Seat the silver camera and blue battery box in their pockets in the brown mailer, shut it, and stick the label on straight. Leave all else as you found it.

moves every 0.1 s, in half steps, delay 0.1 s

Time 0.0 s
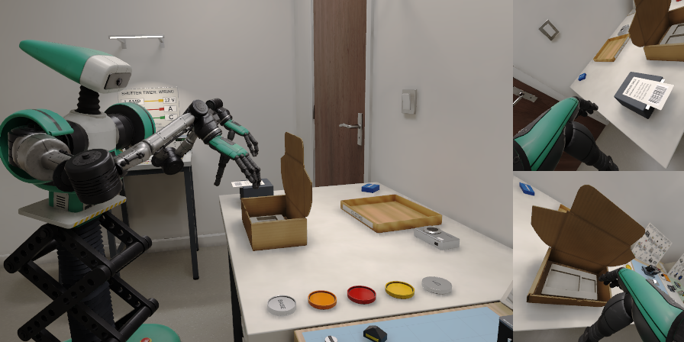C512 R482563506501600500596499472096t515488623i521606624m504606625r487607622l472604602e410542447 L483561622500600500404500528096t515512623i521394624m504394625r487393622l472396602e405572654

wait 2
Li501500500r500511501l500502501
Li502500500m501500500r500542494l502524507
Lm502500500r502564467l506554496
Li502500500r503552448l507562468
Lr502525456l504538454
Lr501504479l502512463
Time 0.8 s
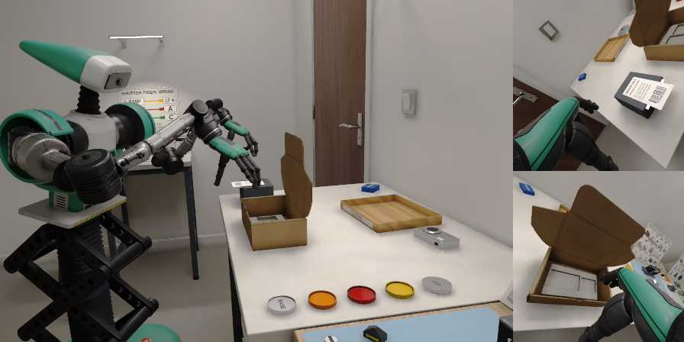C512 R482563506501600500596499472096t515488623i521606624m504606625r487607622l472604602e410542447 L483561622500600500404500528096t515512623i523395624m506394625r489457592l477450598e405572654

Lr500500495l500500484
Lr500499495l501500494
B499502499
Lr500500498 B498506497
Lr500500499 B496512493
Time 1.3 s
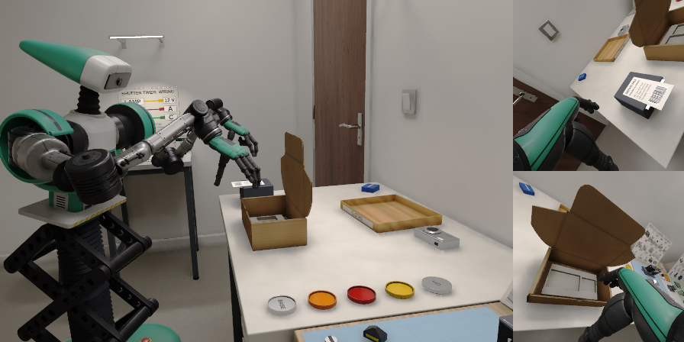C512 R482563506501600500596500472096t515488623i521606624m504606625r487607622l472604602e409542447 L483561622500600500404500528096t515512623i524395624m506394625r490460568l479462560e405572655

L500500504 B494518489
B492525486
B490531483
B488536479
B487540477
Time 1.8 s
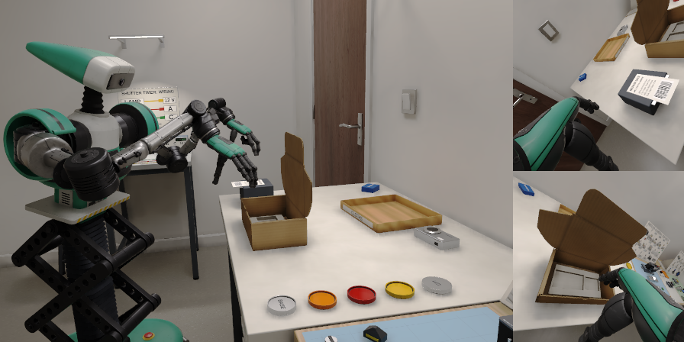C512 R480563511501600500595500468096t515488623i521606624m504606625r487607622l472604602e405542456 L486561627500600500405500532096t515512623i524395624m506394625r490460567l479461559e409572663

B486544475
B485547473
B484550471
B484553470
B484554469
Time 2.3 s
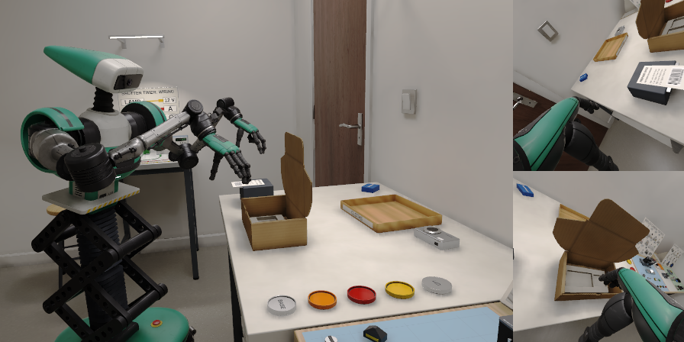C512 R477563522501600500592500460096t515488623i521606624m504606625r487607622l472604602e396542476 L492561638500600500408500540096t515512623i524395624m506394625r490460567l479461559e419572682

B483554469
B483553469
B484552470
B484550471
B485548473
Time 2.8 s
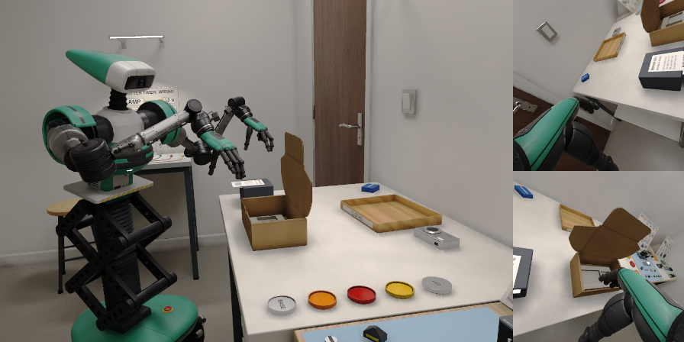C512 R473563540501600500586499449096t515488623i521606624m504606625r487607622l472604602e388542500 L502561652500600500414501551096t515512623i524395624m506394625r490460567l479461559e434572703

B486545475
B487540477
B488535480
B490530483
B492524486
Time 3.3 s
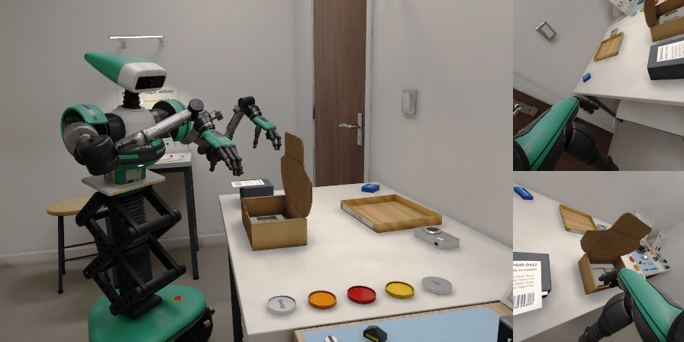C512 R472563553500600500581499442096t515488623i521606624m504606625r487607622l472604602e384542521 L511562662500600500419500558096t515512623i524395624m506394625r490460567l479461559e448572718

B494518489
B496512493
B498506497
B499505496
B498510490
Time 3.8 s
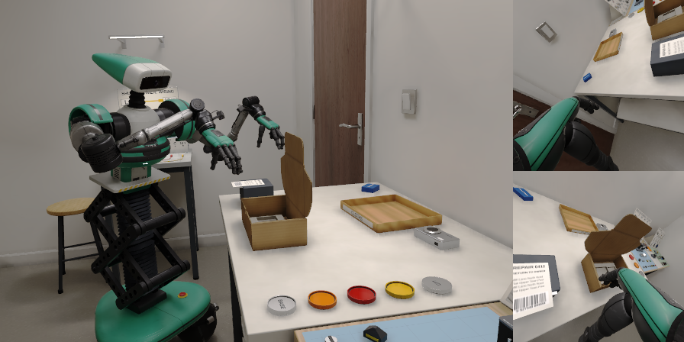C512 R472563557500600500579499439096t515488623i521606624m504606625r487607622l472604602e382542529 L514562666500600500421500561096t515512623i524395624m506394625r490460567l479461559e453572724

B497518482
B495526475
B494534467
B493540460
B493545455
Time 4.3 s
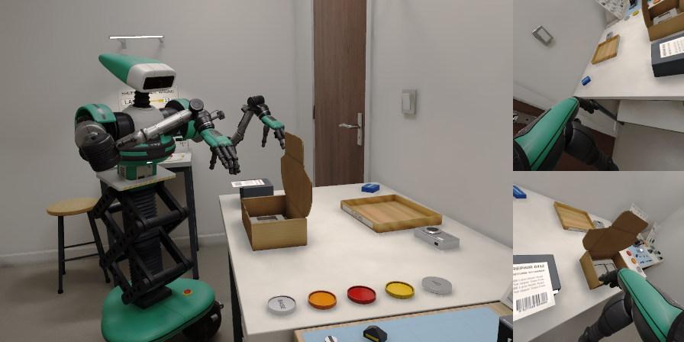C512 R470563559501600500575500433096t515488623i521606624m504606625r487607622l472604602e379542537 L520561664500600500425500567096t515512623i524395624m506394625r490460567l479461559e464572727

B492550451
B491553447
B491555446
R500498502 B491555446
B492554447
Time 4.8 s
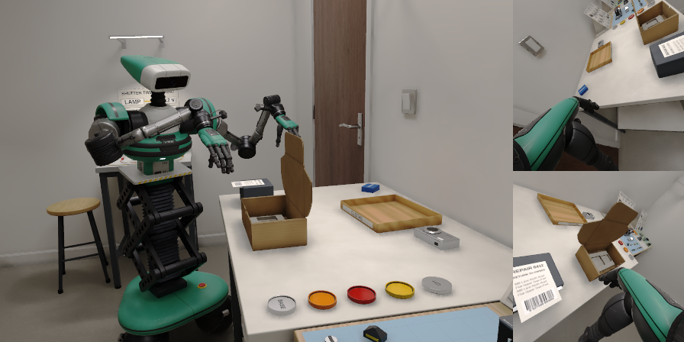C512 R466563565501600500561499421096t515488623i521606624m504606625r487607622l472604602e373542559 L535561659500600500438500579096t515512623i524395624m506394625r490460567l479461559e491572731

B492551449
B492547453
B492542459
B494536465
B495528472
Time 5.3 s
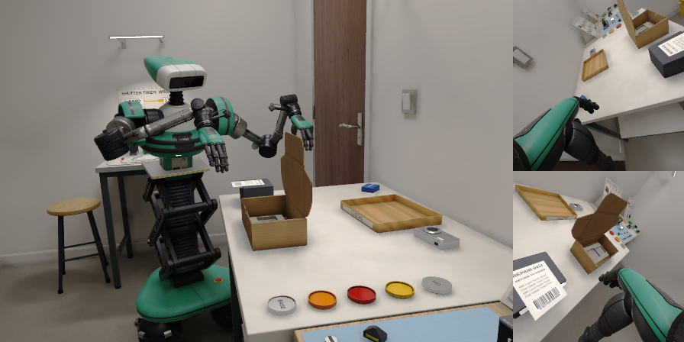C512 R464563571500600500546499411096t515488623i521606624m504606625r487607622l472604602e371542582 L548562651500600500453500588096t515512623i524395624m506394625r490460567l479461559e517572730

B496520480
B498512488
hold
hold
hold
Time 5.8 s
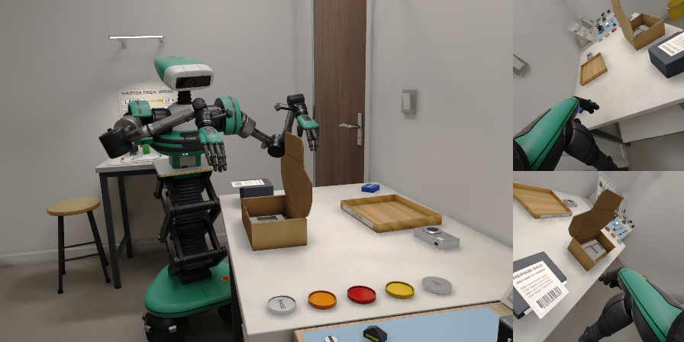C512 R464563573500600499541499409096t515488623i521606624m504606625r487607622l472604602e372542590 L553562648500600499459500591096t515512623i524395624m506394625r490460567l479461559e527572728

hold
hold
hold
hold
hold
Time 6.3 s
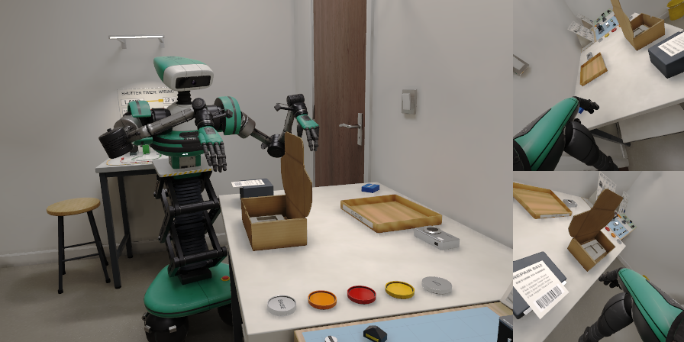C512 R464563572500600500541500409096t515488623i521606624m504606625r487607622l472604602e372542590 L553561647500600500459500591096t515512623i524395624m506394625r490460567l479461559e527572728

R484490492500502500500t500504501i500496501m500496500r500496500l500497502 L514504490500498500500t500496501i500507501m500504500
R466478481500506500500t500510501i500490501m500490500r500490500l500493504 L530508479500494500500t500490501i500513501m500510500
R441462467500510500500t500511501i500488501m500488500r500488500l500491504 L551514461500490500500t500489501i500514501m500512500
R423450456500512500500t500506500i500495500m500490500r500490500l500495502 L567520449500486500500t500487500i500511500m500512500
R409442448500514500500t500505500i500496500m500495500r500495500l500498501 L581524438500484500500t500495500i500504500m500505500
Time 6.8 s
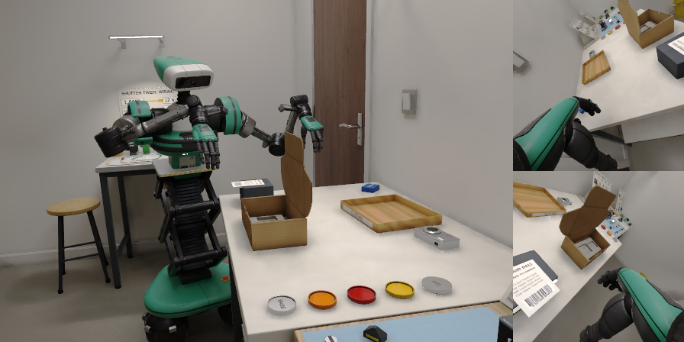C512 R457559569500600500537499407085t515497624i521596626m504597625r488598622l472598606e367540589 L559563643500600500456500590084t515503624i524407626m506403625r490460567l479461559e529569727

R403438446500514502500i500499500m500499500l500498501 L589526432498482498500t500494500i500503500m500505500
R399436444500516502500t500510501i500495500m500499500 L591526430498480498500i500501500m500501500
R399436444500516502500t500502500i500499500 L593526430498480498500t500491500i500503500m500504500r500499498l500499499e523474434
R401438444502516500500t500499500 L593526428498480498500t500499500i500499500m501500500r500500499l500499500e514490414
R401438444502516500500l501499500 L594528426498480498500t500493500i500503500m500504500r500500499e504498400
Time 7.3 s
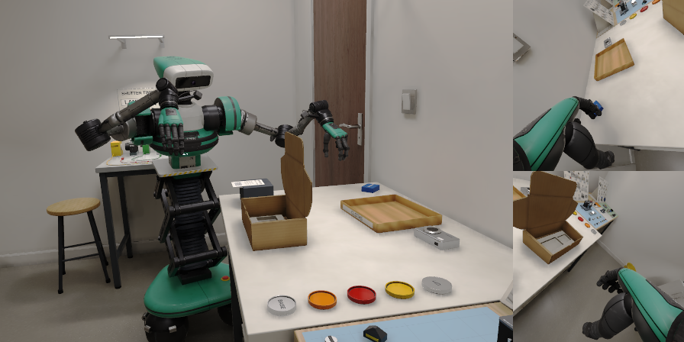C512 R432543554500600499524499403071t515506625i521591626m504592625r488593622l472594607e350533591 L582570626499600501442499581067t515494624i524413626m506410625r490460566l479461559e537559715

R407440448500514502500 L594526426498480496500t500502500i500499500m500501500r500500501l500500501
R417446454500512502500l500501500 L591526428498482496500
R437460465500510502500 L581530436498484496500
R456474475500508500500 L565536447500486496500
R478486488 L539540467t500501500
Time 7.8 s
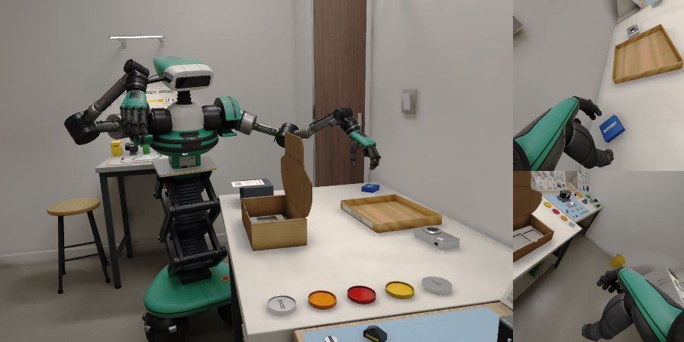C512 R410529542499600500513500401075t515502625i521592626m504592625r488593622l472594607e341527594 L605577609499600500429499570065t515493624i524413626m506412625r490460566l479461560e537554687

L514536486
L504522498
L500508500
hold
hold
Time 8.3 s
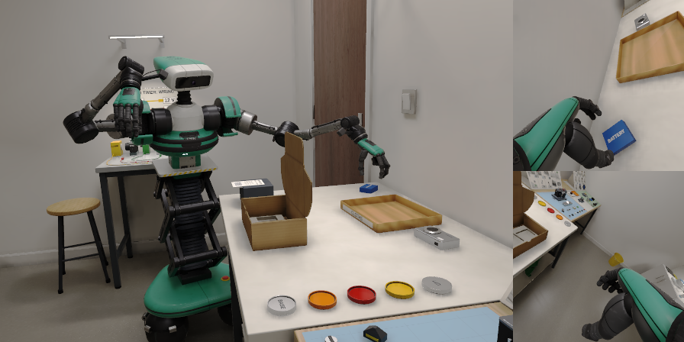C512 R407527540500600500511500401075t515502625i521592626m504592625r488593622l472594607e340527595 L611584605500600501427500568066t515493624i524413626m506412625r490460566l479461560e535552680

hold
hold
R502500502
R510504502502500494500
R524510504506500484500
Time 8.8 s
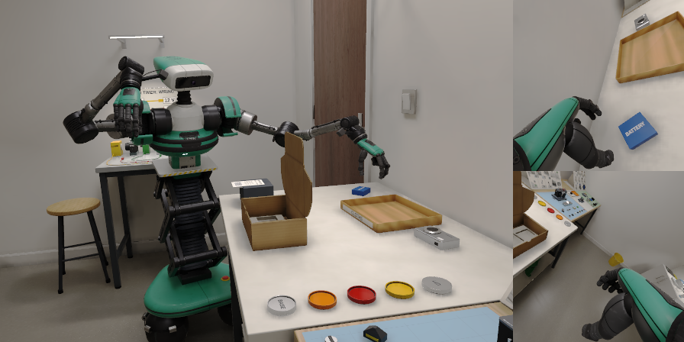C512 R407527540499600500511500401075t515502625i521592626m504592625r488593622l472594607e340527595 L610585605501600500427500568066t515493624i524413626m506412625r490460566l479461560e535552681

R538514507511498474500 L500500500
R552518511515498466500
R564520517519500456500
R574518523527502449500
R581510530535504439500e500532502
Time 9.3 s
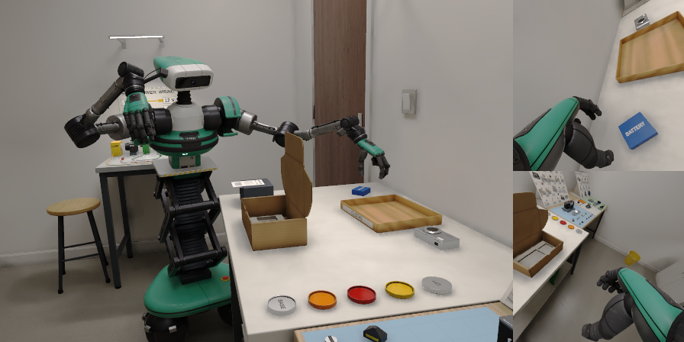C512 R419531543524596511513508401075t515502625i521592626m504592625r488593622l472594607e341531594 L611585605501600500427500568066t515493624i524413626m506412625r490460566l479461560e535552681

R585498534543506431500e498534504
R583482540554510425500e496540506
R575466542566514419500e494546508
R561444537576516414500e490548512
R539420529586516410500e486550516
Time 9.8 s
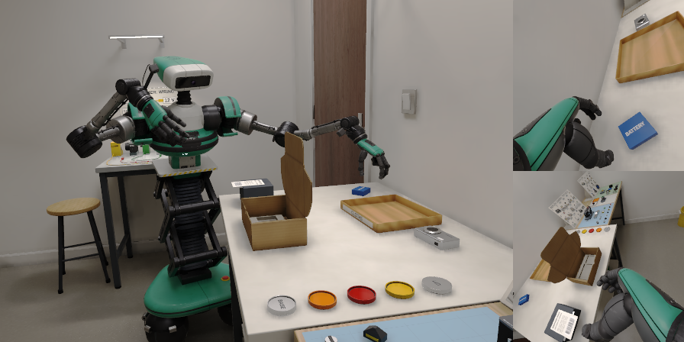C512 R443528554575553540521539410075t515502625i521592626m504592625r488593622l472594607e341541595 L610585605501600500427500568066t515493624i524413626m506412625r490460566l479461560e535552681

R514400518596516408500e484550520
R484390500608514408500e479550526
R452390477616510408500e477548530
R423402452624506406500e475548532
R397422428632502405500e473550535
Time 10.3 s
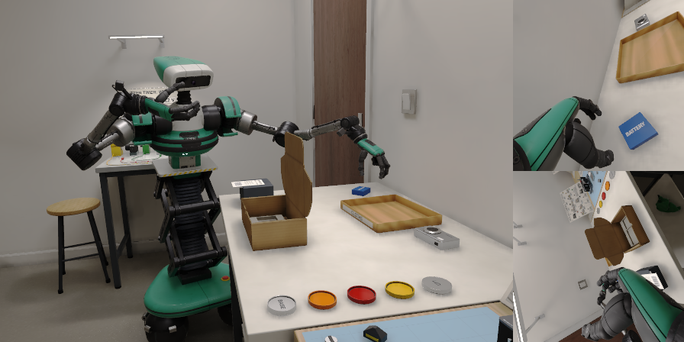C512 R444499555581447527559570459075t515502625i521592626m504592625r488593622l472594607e337553600 L611584605501600500427500568066t515493624i524413626m506412625r490460566l479461560e535552681

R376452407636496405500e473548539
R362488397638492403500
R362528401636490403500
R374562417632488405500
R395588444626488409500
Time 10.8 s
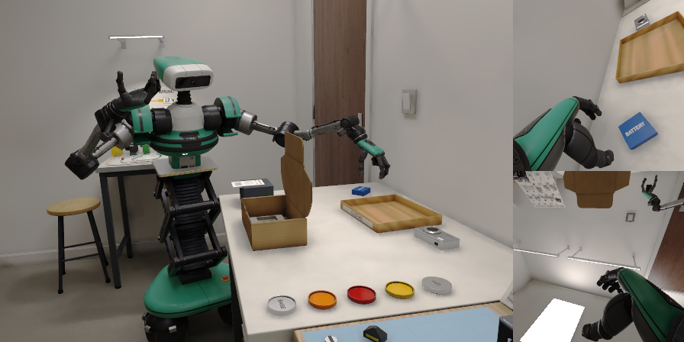C512 R410489529517427434598505520075t515502625i521592626m504592625r488593622l472594607e329564611 L611585604500600500427500568066t515493624i524413626m506412625r490460566l479461560e535552681

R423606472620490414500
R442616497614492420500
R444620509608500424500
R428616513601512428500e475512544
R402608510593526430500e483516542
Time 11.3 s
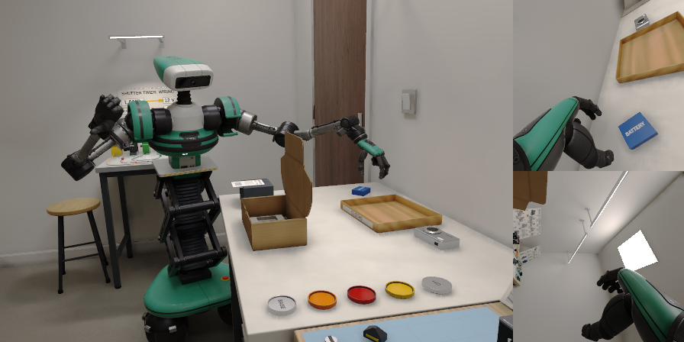C512 R389520520502520402568428486075t515502625i521592626m504592625r488593622l472594607e319567624 L611585605500600500427500568066t515493624i524413626m506412625r490460566l479461560e535552681

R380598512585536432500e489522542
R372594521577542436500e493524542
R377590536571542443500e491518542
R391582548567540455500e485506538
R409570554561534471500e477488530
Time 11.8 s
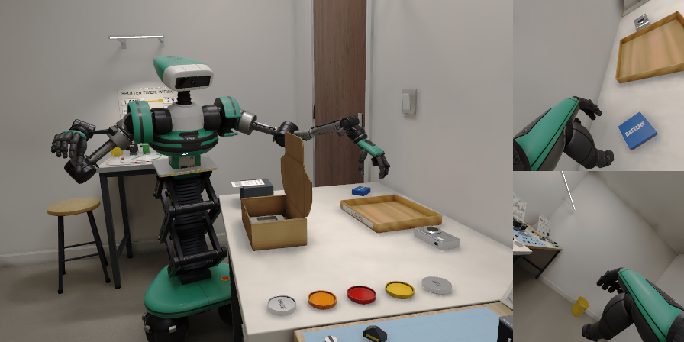C512 R360549526510579439509439422075t515502625i521592626m504592625r488593622l472594607e316573635 L610585604500600500427500568066t515493624i524413626m506412625r490460566l479461560e535552681

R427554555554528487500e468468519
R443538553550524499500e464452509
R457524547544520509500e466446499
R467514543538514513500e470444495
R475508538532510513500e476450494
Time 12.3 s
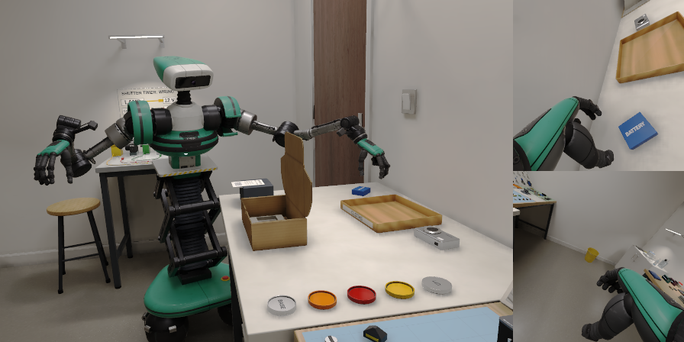C512 R342563541510597478480481404075t515502625i521592626m504592625r488593622l472594607e309566640 L611584605501600500427500568066t515493624i524413626m506412625r490460566l479461560e535552681

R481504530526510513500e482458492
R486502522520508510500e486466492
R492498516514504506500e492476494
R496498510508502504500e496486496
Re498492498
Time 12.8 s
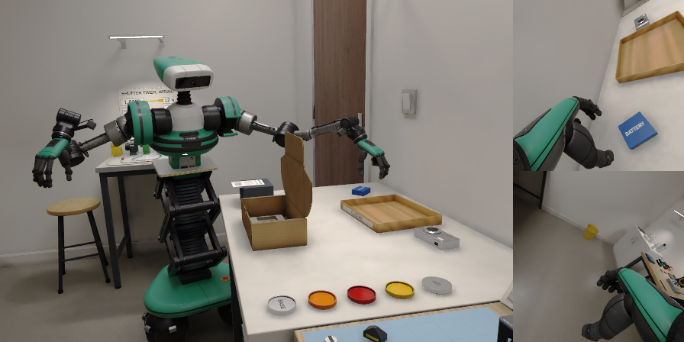C512 R337565549501600499474499403075t515502625i521592626m504592625r488593622l472594607e304556639 L610585604500600500427500568066t515493624i524413626m506412625r490460566l479461560e535552681

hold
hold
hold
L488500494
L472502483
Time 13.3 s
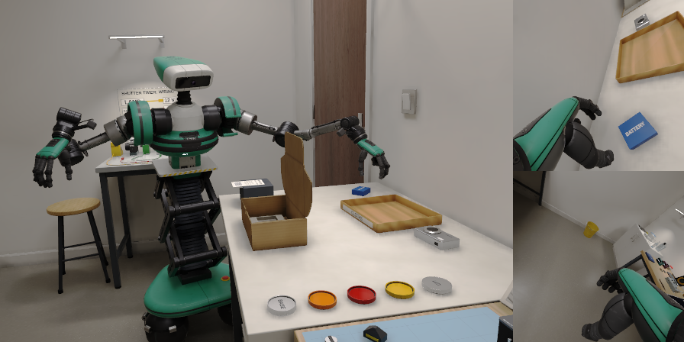C512 R336565550500600500473500404075t515502625i521592626m504592625r488593622l472594607e304556639 L610585604501600500427500568066t515493624i524413626m506412625r490460566l479461560e535552681

L458504475500498500500
L453506471
L455514473
L464522479
L480532490
